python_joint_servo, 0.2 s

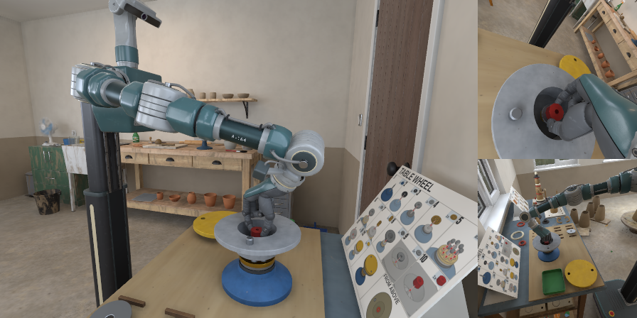R joints 77 22 -96 26 116 -105 -143, 589 -228 143, -2 -1 -100, -85 53 1, 14, tips 14 28 124, 15 68 125, 6 45 63, -11 43 56, -22 42 51. Torso joints 797. Base. Camera 701 -738 400, -29 94 -17, 95 30 1
arm.servo_j([1.346, 0.377, -1.673, 0.454, 2.021, -1.837, -2.498])
arm.gripper.move(0.014)
arm.move_thumb(0.014, 0.028, 0.124)
arm.move_index(0.015, 0.068, 0.125)
arm.move_middle(0.006, 0.045, 0.063)
arm.move_ring(-0.011, 0.043, 0.056)
arm.move_little(-0.022, 0.042, 0.051)
torso.move(0.797)
base.move(0.000, 0.000, 0.000)

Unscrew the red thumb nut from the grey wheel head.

arm.servo_j([1.362, 0.465, -1.717, 0.584, 2.136, -1.731, -2.318])
arm.gripper.move(0.000)
arm.move_ring(-0.010, 0.043, 0.056)
arm.move_little(-0.021, 0.041, 0.052)
